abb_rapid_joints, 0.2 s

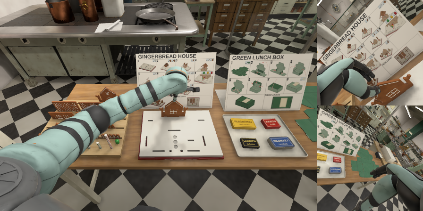R joints 129 107 -104 123 -126 98 -145, 395 -386 1276, -1 0 -100, 91 -42 -1, 81, tips 13 -10 103, 18 89 104, 3 90 105. L joints 53 29 -39 84 52 -109 105, 594 163 1011, 6 -2 -100, -89 -45 -4, 22, tips 12 -22 105, 18 -56 105, 4 -57 105. Torso joints 352. Base. Camera 86 29 1485, 65 27 -71, 37 -93 -1
T_ROB_R: MoveAbsJ [128.7,106.8,-104.4,123.4,-126.2,98.3,-145.2], vmax, fine, tool0;
T_ROB_R: g_MoveTo 80.6;
T_ROB_R: Set_thumb [12.7,-10.4,103.3];
T_ROB_R: Set_index [17.8,89.0,104.3];
T_ROB_R: Set_middle [3.4,89.6,105.3];
T_ROB_L: MoveAbsJ [52.7,28.5,-39.4,83.9,52.3,-109.2,105.3], vmax, fine, tool0;
T_ROB_L: g_MoveTo 22.0;
T_ROB_L: Set_thumb [12.4,-22.1,104.5];
T_ROB_L: Set_index [17.7,-56.3,105.5];
T_ROB_L: Set_middle [3.8,-57.0,105.1];
Set_torso [352.1];
Set_base [0.0,0.0,0.0];

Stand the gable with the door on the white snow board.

T_ROB_R: MoveAbsJ [128.8,106.8,-104.3,123.4,-126.2,98.5,-145.3], vmax, fine, tool0;
T_ROB_R: Set_thumb [12.6,-10.3,103.3];
T_ROB_L: MoveAbsJ [51.5,32.1,-37.0,86.9,54.8,-110.2,103.5], vmax, fine, tool0;
T_ROB_L: g_MoveTo 22.4;
T_ROB_L: Set_thumb [12.6,-21.6,104.5];
T_ROB_L: Set_index [17.7,-56.4,105.4];
T_ROB_L: Set_middle [3.8,-57.1,105.1];
Set_base [-0.1,0.1,0.0];
